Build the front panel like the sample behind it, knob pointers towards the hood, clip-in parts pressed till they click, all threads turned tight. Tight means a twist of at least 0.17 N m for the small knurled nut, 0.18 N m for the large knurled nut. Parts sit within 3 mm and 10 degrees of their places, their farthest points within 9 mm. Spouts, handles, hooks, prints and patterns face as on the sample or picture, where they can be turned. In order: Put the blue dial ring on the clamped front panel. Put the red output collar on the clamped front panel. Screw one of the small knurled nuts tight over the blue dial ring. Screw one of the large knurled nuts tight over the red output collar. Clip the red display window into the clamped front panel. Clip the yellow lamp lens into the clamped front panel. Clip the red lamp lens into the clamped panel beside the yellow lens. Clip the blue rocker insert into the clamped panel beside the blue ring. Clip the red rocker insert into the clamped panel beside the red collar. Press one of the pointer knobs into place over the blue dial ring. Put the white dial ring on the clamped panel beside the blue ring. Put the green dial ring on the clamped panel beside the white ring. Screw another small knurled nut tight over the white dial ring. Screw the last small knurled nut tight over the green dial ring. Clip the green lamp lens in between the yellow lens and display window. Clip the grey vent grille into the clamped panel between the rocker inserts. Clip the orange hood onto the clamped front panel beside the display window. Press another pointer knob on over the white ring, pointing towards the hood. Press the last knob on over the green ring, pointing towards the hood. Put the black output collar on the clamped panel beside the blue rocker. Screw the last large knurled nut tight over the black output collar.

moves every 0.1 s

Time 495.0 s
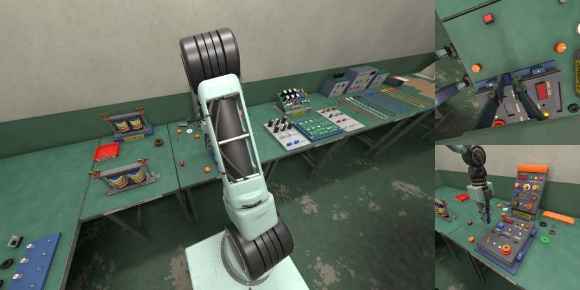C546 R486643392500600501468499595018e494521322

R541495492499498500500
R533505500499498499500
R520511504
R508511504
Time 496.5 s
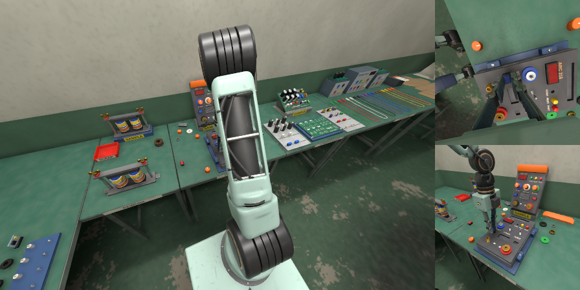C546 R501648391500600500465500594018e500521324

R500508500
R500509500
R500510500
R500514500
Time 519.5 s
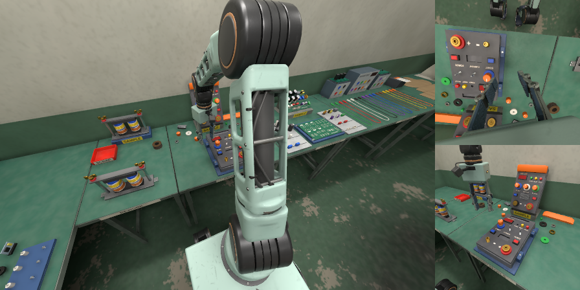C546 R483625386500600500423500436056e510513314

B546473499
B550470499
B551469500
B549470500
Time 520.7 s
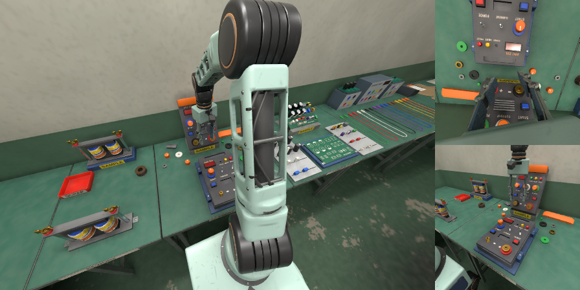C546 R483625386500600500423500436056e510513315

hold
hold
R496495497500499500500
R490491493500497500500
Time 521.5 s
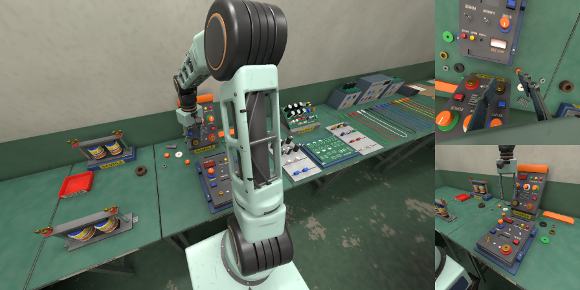C546 R465626380500600500433500425056e505513314

R454522496500490500500
R456525500500490500500
R459528506500490501500
R463531511500490501500
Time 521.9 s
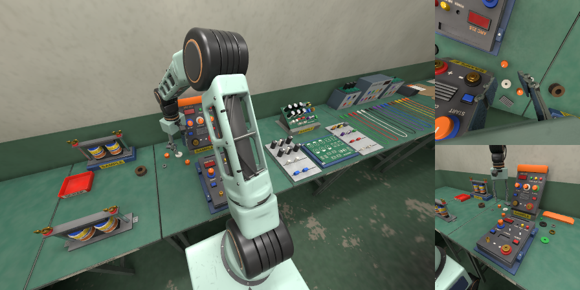C546 R446638381501600500445500416056e495522323

R470533518500490501500
R477534523500490501500
R487531526501491501500
R495525525501493501500
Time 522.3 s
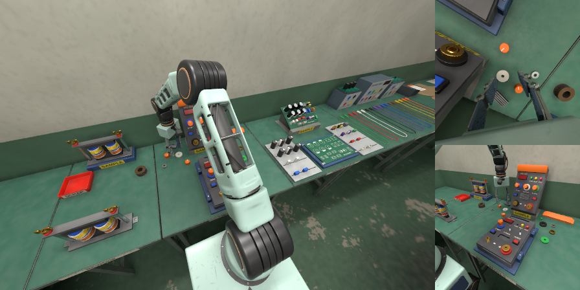C546 R437652391501600499458500409056e487536334

R500517517501496501500
R501511509501498501500
R501505504
hold
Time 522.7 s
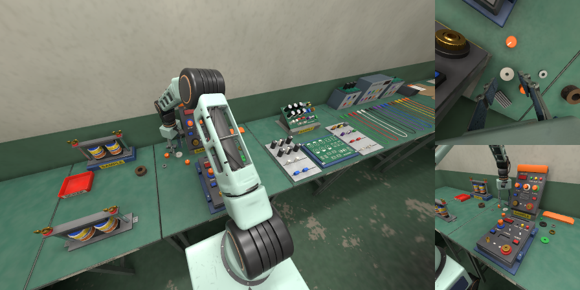C546 R437656395500600500461500408056e487541338

hold
hold
hold
R500504500
R500509500
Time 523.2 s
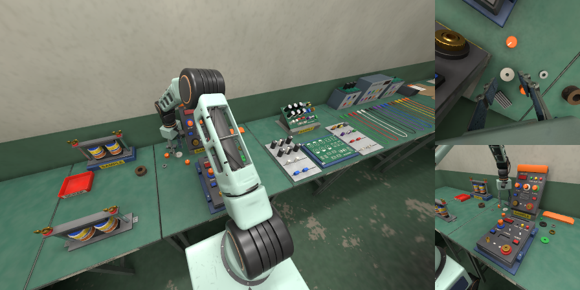C546 R437657395500600500461500408056e487541338

R501514500
R501516500
R501513500
R500509500
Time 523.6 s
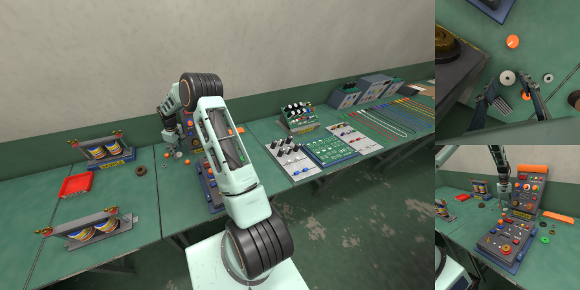C546 R438663395500600500461500408056e486544340

hold
hold
hold
hold
R500500500500500500469
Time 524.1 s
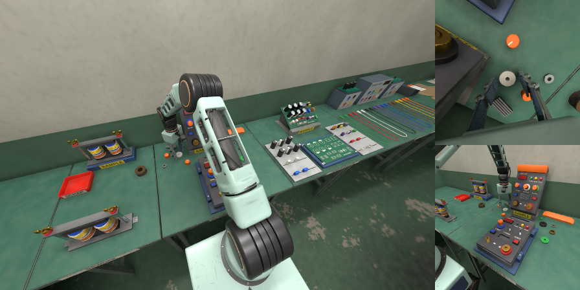C546 R438664395500600500461500408056e486545340

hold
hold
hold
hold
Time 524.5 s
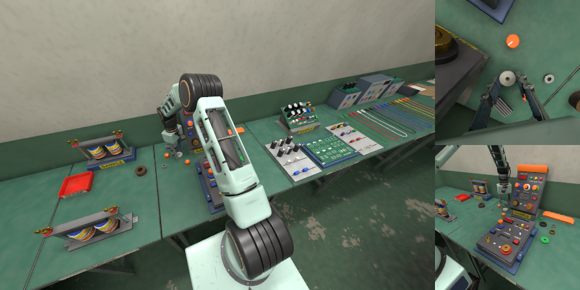C546 R438664395500600500461500408040e486545340

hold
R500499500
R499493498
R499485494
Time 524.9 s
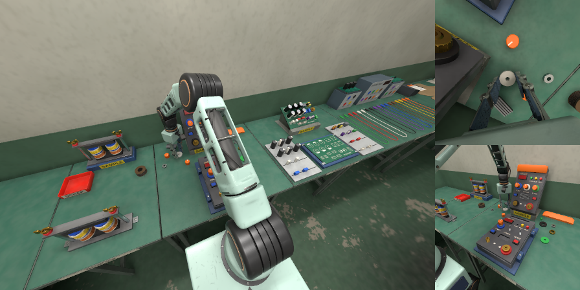C546 R438663395500600500461500408040e486544340

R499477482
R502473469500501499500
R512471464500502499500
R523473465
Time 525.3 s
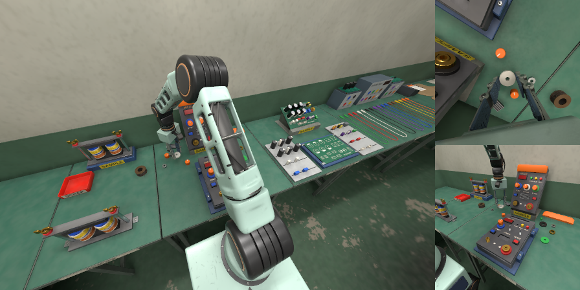C546 R440651383500600501459501409041e489531331

R532477469498501500500
R538479472498502500500
R541482475
R543484477499502499500
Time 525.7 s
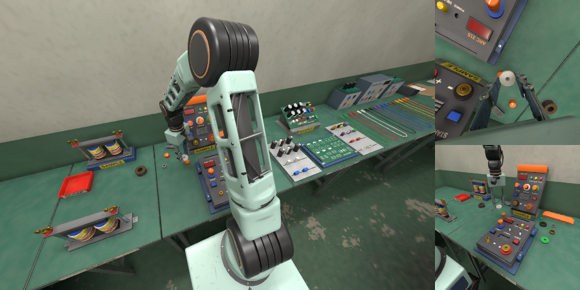C546 R455642370499600501457500410040e500517318

R545486479
R547488480499501499500
R548490482499502500500
R548492484
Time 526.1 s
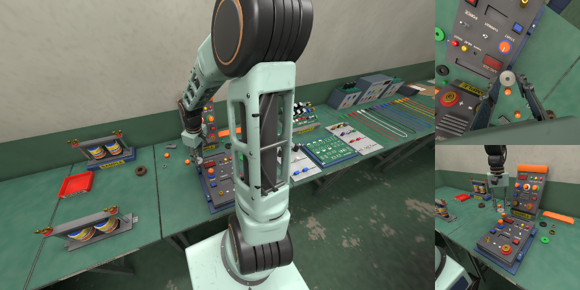C546 R476637362499600500455500411040e510509305

R549494485499501499500
R548497488500502499500
R543503492
R535508496
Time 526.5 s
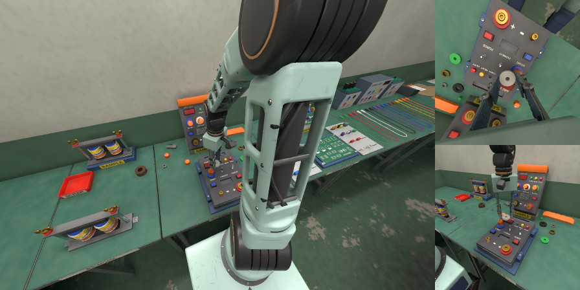C546 R496636356499600501453500412040e516505296

R521510499499501499500
R509510500
R502506501
hold
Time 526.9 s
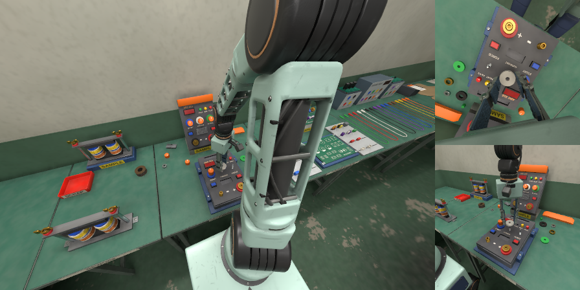C546 R502639356500600500452500412040e517506298

R500500500
hold
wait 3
R500503500
R501505500
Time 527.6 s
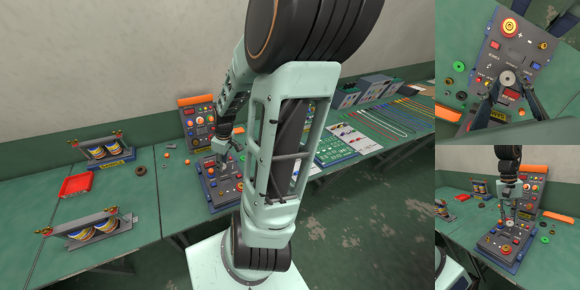C546 R502640356500600500452500412040e517506299

R501507500
R500509500
R500510500
R500510500
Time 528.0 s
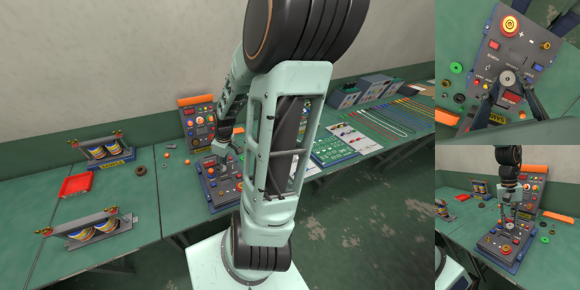C546 R502644356500600499452500412040e517507302

R500511500
R500512500
R500511500
R500509500
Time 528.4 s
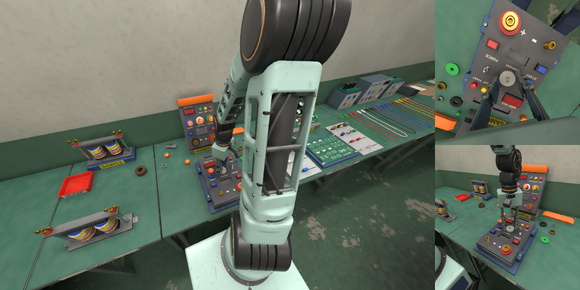C546 R502649356500600500452500412040e517509306

R500505500
R500502500
hold
hold
R500501500500500500511
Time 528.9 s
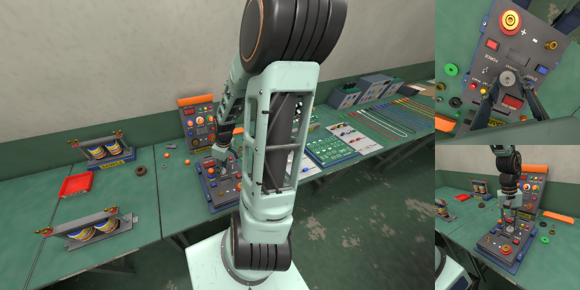C546 R502650356500600500452500412040e517509307

R500500500
hold
hold
hold
hold
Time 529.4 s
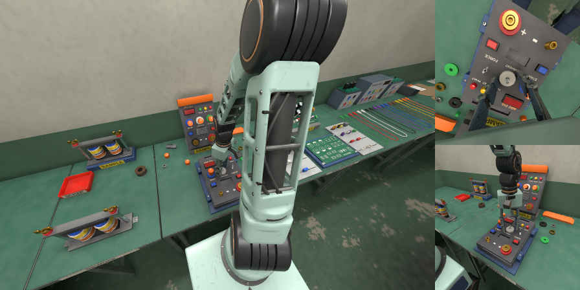C546 R502650356500600500452500412051e517509307

R500492500
R502482502
R509472510501499500500
R518468519500498500505
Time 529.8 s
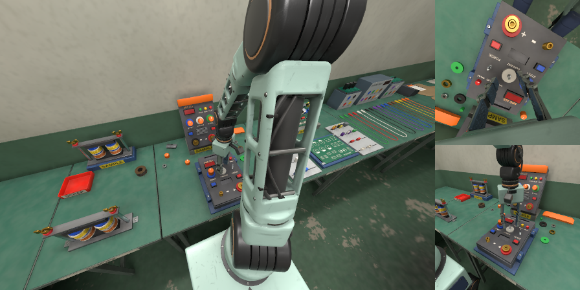C546 R504643358500600500453500412051e518507302

R529478527500498500500
R536494534500498501500
R538507537
R537516535500498500500
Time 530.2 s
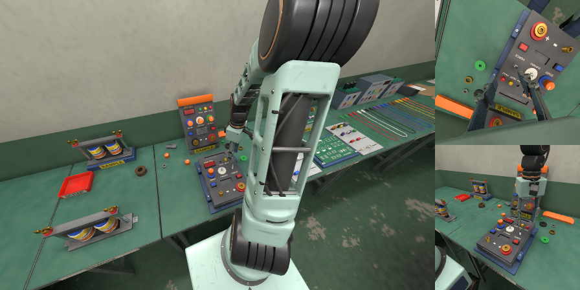C546 R518638371499600500455499411056e523509307

R536523534
R533526531501498499500
R528529526
R519528519501499500500
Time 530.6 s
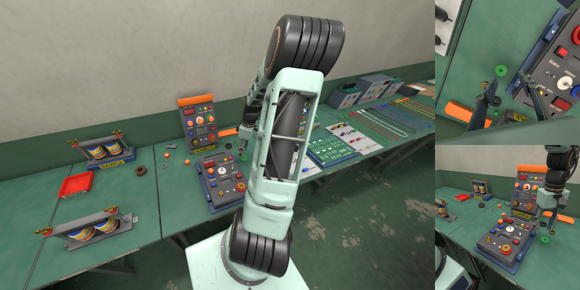C546 R533649385500600499458499409056e530519322

R510522510
R504515504
R500507501
hold
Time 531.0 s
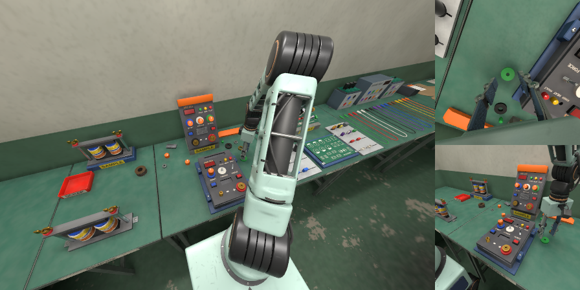C546 R536656388499600500458500409056e533524327

hold
hold
hold
R500505500
